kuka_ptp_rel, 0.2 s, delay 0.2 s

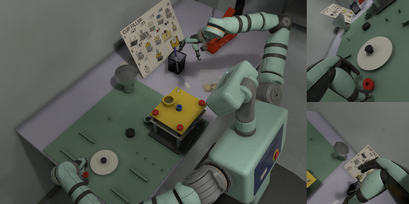R joints 150 93 -105 123 -111 89 -147, 475 -238 1096, 0 0 -100, 100 0 0, 81, tips 13 -10 103, 18 89 104, 3 90 105. L joints 49 68 -27 74 126 -83 -32, 579 380 798, 0 0 -100, -50 87 0, 27, tips 13 -12 104, 13 -66 105, 5 -37 62. Torso joints 150. Base. Camera -29 643 1993, 40 -49 -78, -78 -62 -1

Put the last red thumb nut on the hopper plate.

L: PTP_REL {A1 -0.66, A2 -0.15, A3 0.07, A4 0.12, A5 -0.49, A6 0.73, A7 -0.63}
